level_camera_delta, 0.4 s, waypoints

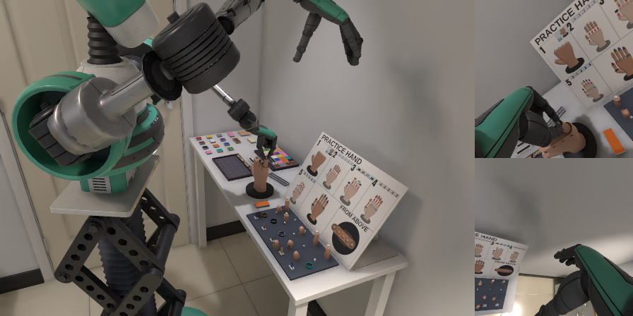R 192 161 775, 0 100 0, 100 0 -5, 96, tips 15 -12 123, 21 106 124, 4 106 125, -13 107 122, -28 104 102. L 118 611 1170, 3 100 0, -93 3 -37, 0, tips 15 -36 124, 16 -54 125, 6 -45 63, -10 -42 56, -22 -41 51. Base. Camera 792, 1 47 88, 100 -1 0

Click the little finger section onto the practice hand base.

R503501502 L499500501500500501501t501492498i501506498m500500500r500500501l501500501 B501501500
